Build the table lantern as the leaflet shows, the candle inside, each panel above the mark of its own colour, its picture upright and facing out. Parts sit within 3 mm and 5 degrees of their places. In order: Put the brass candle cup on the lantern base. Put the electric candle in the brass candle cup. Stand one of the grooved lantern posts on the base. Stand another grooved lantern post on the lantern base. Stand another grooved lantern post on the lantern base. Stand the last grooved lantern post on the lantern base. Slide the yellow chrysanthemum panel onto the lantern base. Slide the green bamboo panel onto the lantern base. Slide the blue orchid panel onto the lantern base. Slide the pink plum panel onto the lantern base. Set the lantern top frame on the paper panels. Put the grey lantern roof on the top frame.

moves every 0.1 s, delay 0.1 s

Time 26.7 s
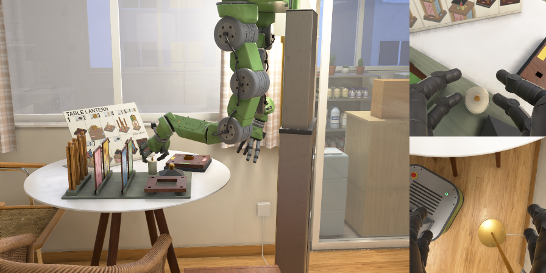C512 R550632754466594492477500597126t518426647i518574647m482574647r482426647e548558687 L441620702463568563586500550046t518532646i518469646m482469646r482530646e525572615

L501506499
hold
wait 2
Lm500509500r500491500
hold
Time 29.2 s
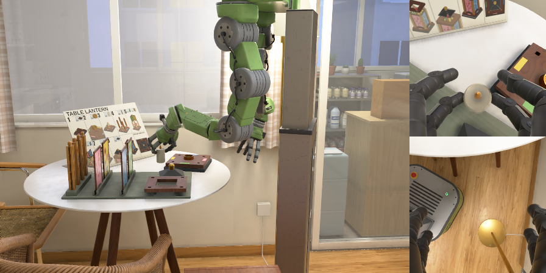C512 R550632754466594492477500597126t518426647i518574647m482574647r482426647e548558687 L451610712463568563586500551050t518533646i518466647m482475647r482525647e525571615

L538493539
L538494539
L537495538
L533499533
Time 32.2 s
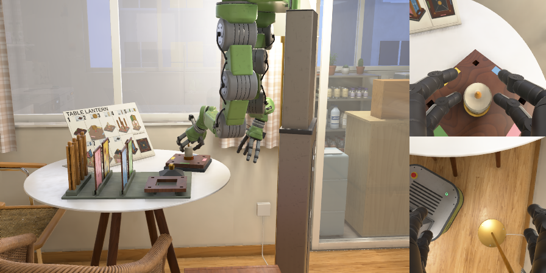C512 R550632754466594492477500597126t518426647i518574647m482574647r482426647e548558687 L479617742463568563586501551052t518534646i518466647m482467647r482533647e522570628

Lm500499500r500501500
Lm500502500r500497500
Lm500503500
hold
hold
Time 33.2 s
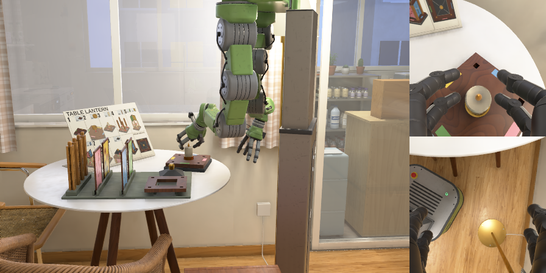C512 R550632754466594492477500597126t518426647i518574647m482574647r482426647e548558687 L479613742462568563586501551044t518531646i518471646m482470646r482530646e521570627

L481466485500494500500i500495501
L471467479500492500500m500498500
L462472474500489500500t500501500
L457478470500487500500
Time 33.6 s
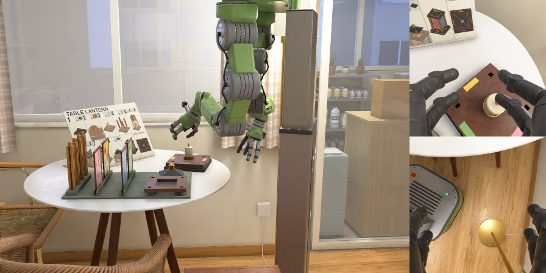C512 R550632754466594492477500597126t518426647i518574647m482574647r482426647e548558687 L469599735457568560581500558050t518533646i518467647m482467647r482533647e521568626

L455482468500486500500
L454483468500486501500
L454483468500486501500
L454482468500486501500
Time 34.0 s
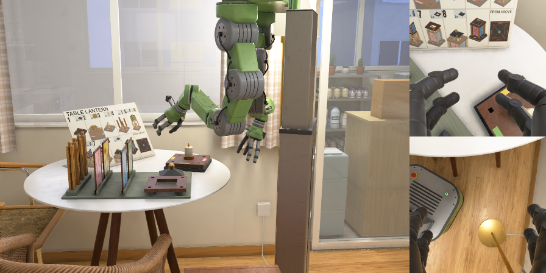C512 R550632754466594492477500597126t518426647i518574647m482574647r482426647e548558687 L451592722447568551569500572051t518533646i518467647m482467647r482533647e520567624

L454483467500486500500
L453483468500486500500
L453485468499486501500
L453488467499486501500
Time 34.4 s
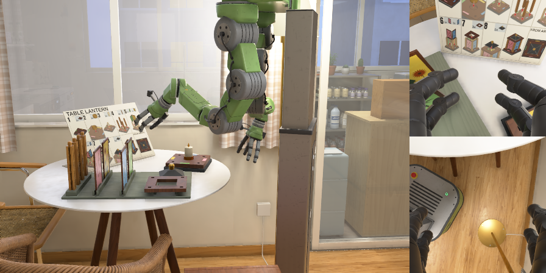C512 R550632754466594492477500597126t518426647i518574647m482574647r482426647e548558687 L431585709438568540554500584051t518533646i518467647m482467647r482533647e516566626

L453490467500486501500
L453491467500486501500
L453491467500486501500
L453491467500486500500
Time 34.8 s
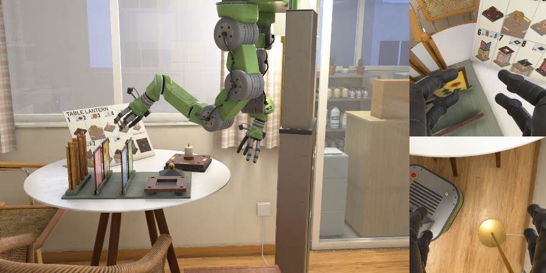C512 R550632754466594492477500597126t518426647i518574647m482574647r482426647e548558687 L411581695431567527537500593051t518533646i518467647m482467647r482533647e510564629

L453491467500486500500
L453491467500486501500
L453492467500486501500
L454492468500487501500
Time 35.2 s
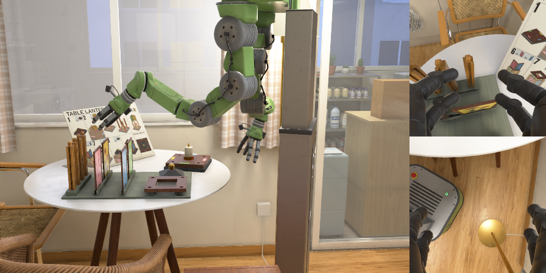C512 R550632754466594492477500597126t518426647i518574647m482574647r482426647e548558687 L391578681427567514518500598051t518534646i518467647m482467647r482533647e499560632

L458495470500488501500
L465499474499489501500
L475503482499492500500
L485505489500495500500
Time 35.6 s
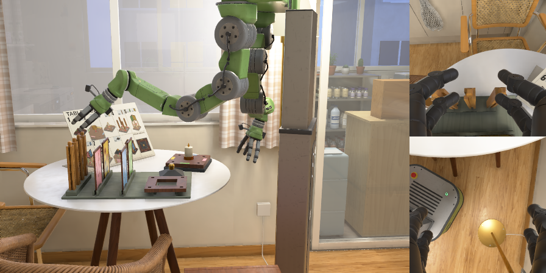C512 R550632754466594492477500597126t518426647i518574647m482574647r482426647e548558687 L374576669426567501502500600051t518533646i518467647m482467647r482533647e488556634

L493504495
L499501499500499501500
L501500500
hold
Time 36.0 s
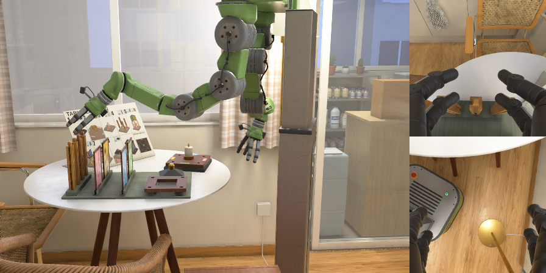C512 R550632754466594492477500597126t518426647i518574647m482574647r482426647e548558687 L371578667426567499499500600051t518534646i518467647m482467647r482533647e485554634

L501501500t500498500i500503500m500503500r500497500
L501508499t500492500i500508500m500505500r500495500
L501516498t500490500i500505500
L501522498t500495500i500505500m500505500r500495500
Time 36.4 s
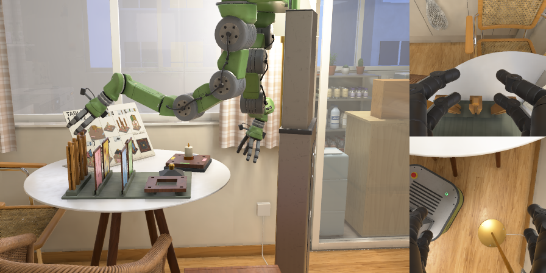C512 R550632754467594492477500597126t518426647i518574647m482574647r482426647e548558687 L371580667426567499499500600042t518529646i518471647m482470647r482530647e485555634

L502524498t500496500i500505500m500505500r500495500
L502519498m500505500r500495500
L501512499t500492498i500510497m500510497r500490497
Lt500499500i500501500m500502500r500498500
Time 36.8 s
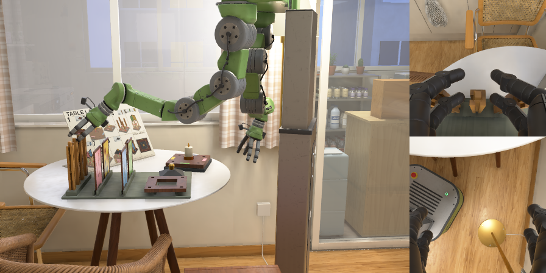C512 R550632754467594492477500597126t518426647i518574647m482574647r482426647e548558687 L372589667426567499499500600031t518523646i518476647m482475647r482525647e487557634

hold
L501499500t500504501
hold
Lm500507500r500494500
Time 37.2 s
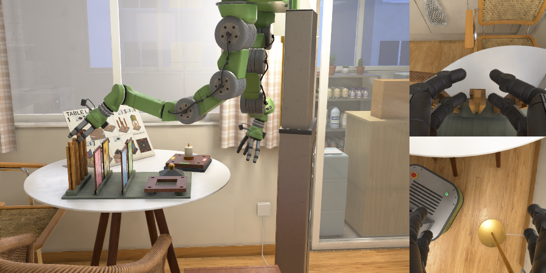C512 R550632754467594492477500597126t518426647i518574647m482574647r482426647e548558687 L372590667426567499499500600030t518523646i518477646m482477646r482523646e487557633

hold
Lr500494500
hold
Lm500502500r500497500
Lm500504500r500495500
Lm500505499r500494499
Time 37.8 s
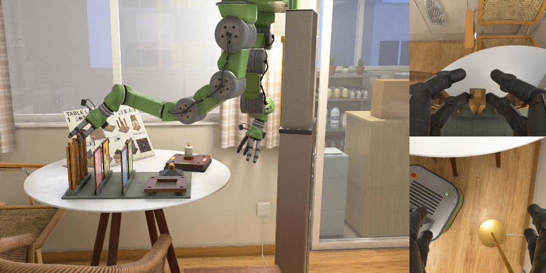C512 R550632754467594492477500597126t518426647i518574647m482574647r482426647e548558687 L372590667426567499499500600031t518524646i518477646m482482647r482517647e487557633

Lm500506498r500493498
Lm500507497
Lm500508497r500493497
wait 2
L501493499
L501486499
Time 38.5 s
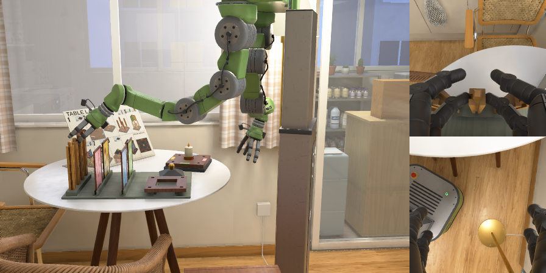C512 R550632754467594492477500597126t518426647i518574647m482574647r482426647e548558687 L372590667426567499499500600031t518524646i518477646m482483647r482517647e487557633

L501473500
L502463502
L503451504500501500500e493490505
L505445505500502500500e491487506
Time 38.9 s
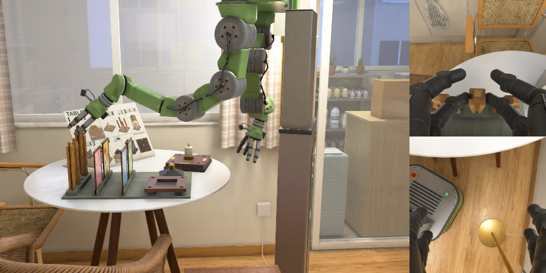C512 R550632754467594492477500597126t518426647i518574647m482574647r482426647e548558687 L372578667426567499499500600031t518524646i518477646m482483647r482517647e486555634

L506442507500503500500e489484507
L506441508500503500500e486481509
L507442509500504499500e485479510
Re500500500 L508445511500504499500e488477510
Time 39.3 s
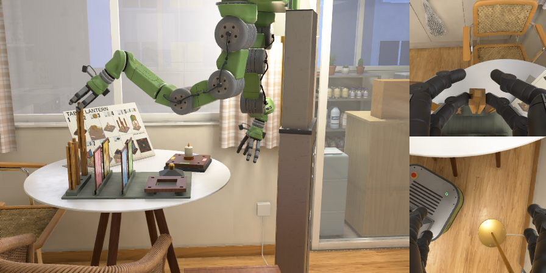C512 R550632754466594492477500597126t518426647i518574647m482574647r482426647e548558687 L374555670425567502503500600031t518524646i518477646m482483647r482517647e482550637

L513453517500507500500
L518464524500510500500
L525479533500513500500
L529491539500515500500
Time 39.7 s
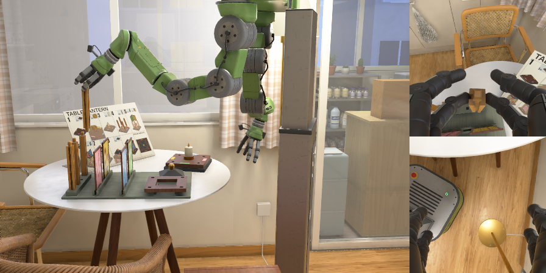C512 R550632754467594492477500597126t518426647i518574647m482574647r482426647e548558687 L380537679426567511515500599031t518524646i518477646m482483647r482517647e479542641

L533503543500517499500
L534508544500518499500
L536511543500519500500
L537511542501519500500
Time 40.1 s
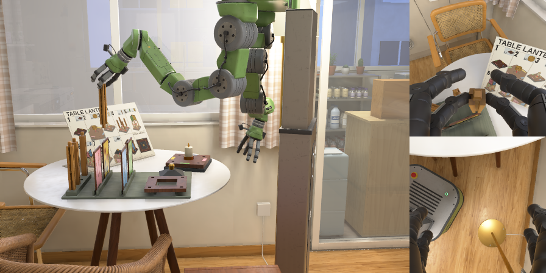C512 R550632754467594492477500597126t518426647i518574647m482574647r482426647e548558687 L393539697431567527538501593031t518524646i518477646m482483647r482517647e485543643

L538511540501519500500
L539512539501519500500
L541512537500519499500
L543512536500520499500
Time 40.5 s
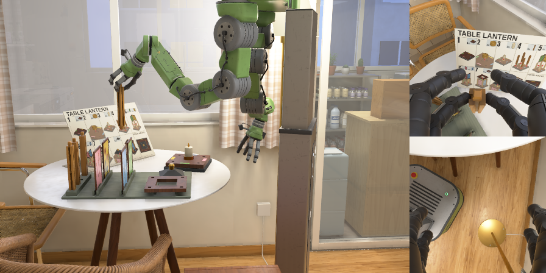C512 R550632754467594492477500597126t518426647i518574647m482574647r482426647e548558687 L409544715441567545561500579031t518524646i518477646m482483647r482517647e491547644

L545511534501520500500
L546512531501519500500e513510500
L548511528500519500500e512509500
L548511527500520499500e511508500
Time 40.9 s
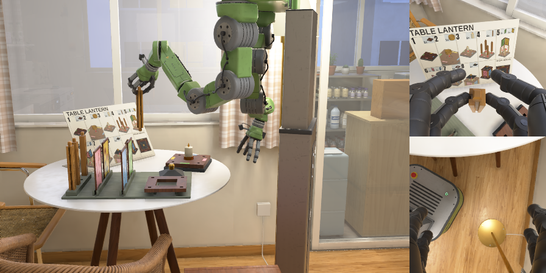C512 R550632754467594492477500597126t518426647i518574647m482574647r482426647e548558687 L428549729455567559580501560031t518524646i518477646m482483647r482517647e498550645

L549510525500520499500e512506498
L551512523500519499500e512507498
L552511520501519500500e513507497
L553512518501519500500e512507497
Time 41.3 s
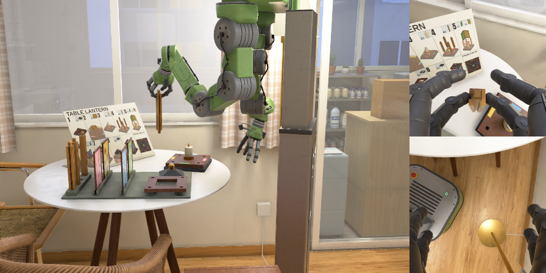C512 R550632754467594492477500597126t518426647i518574647m482574647r482426647e548559687 L449554740473567569593500536031t518524646i518477646m482483647r482517647e503553644

L553511516500519499500e511505498
Re500499500 L554513515500519499500e511506499
L552515514500518500500
L550521512500517500500
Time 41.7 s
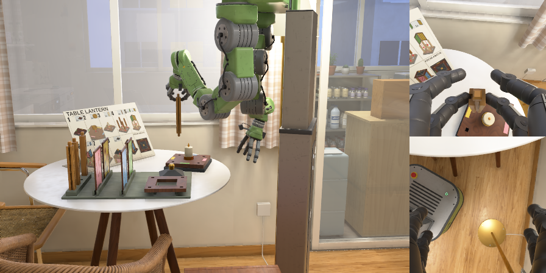C512 R550632754467594492477500597126t518426647i518574647m482574647r482426647e548559687 L471559747492567574599500510031t518524646i518477646m482483647r482517647e508556643

L547527511500516499500
L543533509500514499500
L537536507500512499500
L530534505501510500500
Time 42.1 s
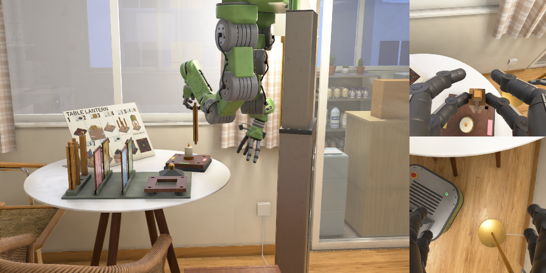C512 R550632754466594492477500597126t518426647i518574647m482574647r482426647e548559687 L490571752508567573599500489031t518524646i518477646m482483647r482517647e513560642

L521527503501507500500
L513519501500504500500
L505509500500502500500
hold
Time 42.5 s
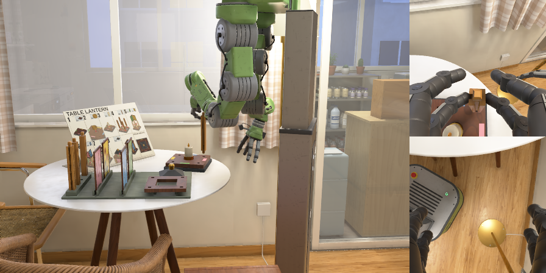C512 R550632754466594492477500597126t518426647i518574647m482574647r482426647e548559687 L498581754514567573598500481031t518524646i518477646m482483647r482517647e515563639

L500500499
hold
hold
L500500499
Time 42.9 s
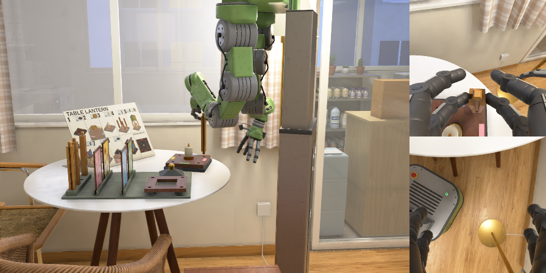C512 R550632754466594492477500597126t518426647i518574647m482574647r482426647e548559687 L498582754515567573598500480031t518524646i518477646m482483647r482517647e515563639

L500502499
L500505499
L500507498501499500500
L500507498
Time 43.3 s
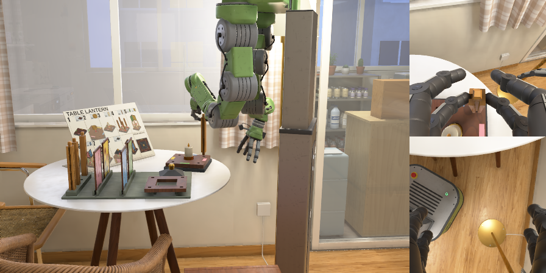C512 R550632754466594492477500597126t518426647i518574647m482574647r482426647e548559687 L498583754515567573598500480031t518524646i518477646m482483647r482517647e515563639

L501506499
L501507499
L501508499
L500507499
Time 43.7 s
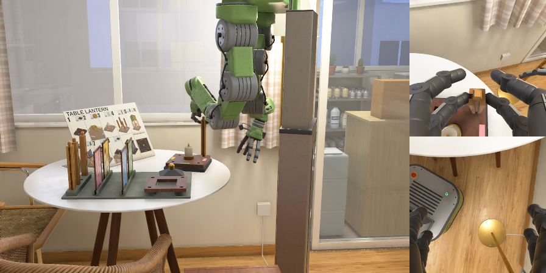C512 R550632754466594492477500597126t518426647i518574647m482574647r482426647e548559687 L498587753514567573598500481031t518524646i518477646m482483647r482517647e516564638

L500504499
L500502499
hold
hold
Lt500501500i500499500m500489500r500511500
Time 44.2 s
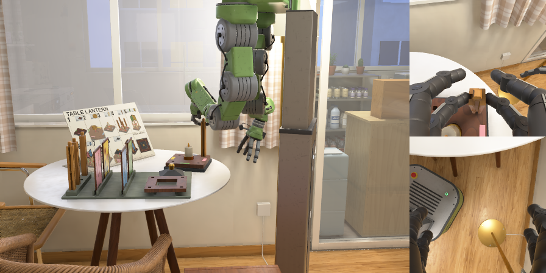C512 R550632754466594492477500597126t518426647i518574647m482574647r482426647e548559687 L498588754514566573598500481031t518524646i518477646m482483647r482517647e516565638

Lm500490499r500510499
hold
Lm500495500r500505500
Lm500500501r500500501
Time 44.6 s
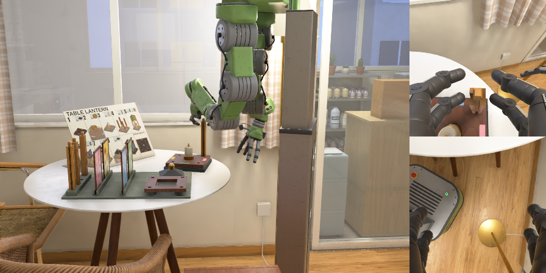C512 R550632754466594492477500597126t518426647i518574647m482574647r482426647e548559687 L498589754514567573598500481033t518525646i518476647m482474646r482526646e516565638

hold
Lm500502500r500498500
hold
hold
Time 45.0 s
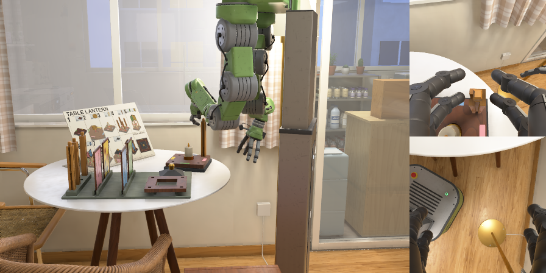C512 R550632754466594492477500597126t518426647i518574647m482574647r482426647e548559687 L498589754514567573598500481033t518525646i518476647m482475647r482525647e516565638

hold
hold
hold
hold
